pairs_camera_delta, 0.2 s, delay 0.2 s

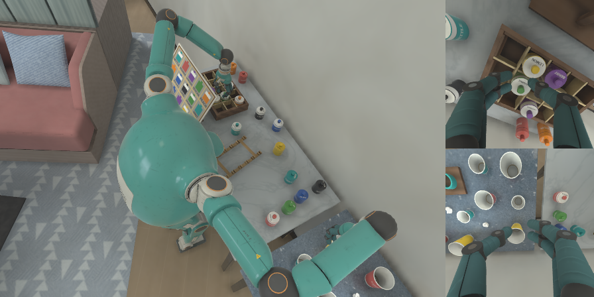R 370 316 860, -10 53 84, -47 -78 43, 25, tips 0 -21 145, 12 20 147, -12 20 147. L -4 -305 1438, -8 53 84, -81 -53 26, 25, tips 0 22 146, 12 -20 146, -12 -21 146. Base. Camera 1970, 9 -52 -85

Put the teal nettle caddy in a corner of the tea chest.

R: position x=+0 y=+0 z=+0 thumb thumb_x=+0 thumb_y=-1 thumb_z=-1 index index_x=+0 index_y=+0 index_z=+0 middle middle_x=+0 middle_y=+0 middle_z=+0 | L: position x=+56 y=+86 z=-39 rotation rx=-3.1 ry=+18.3 rz=+30.2 grip=+1 thumb thumb_x=+0 thumb_y=+0 thumb_z=+0 index index_x=+0 index_y=+0 index_z=+0 middle middle_x=+0 middle_y=+0 middle_z=+0 | base forward=+0 left=+0 turn_left=+0.0
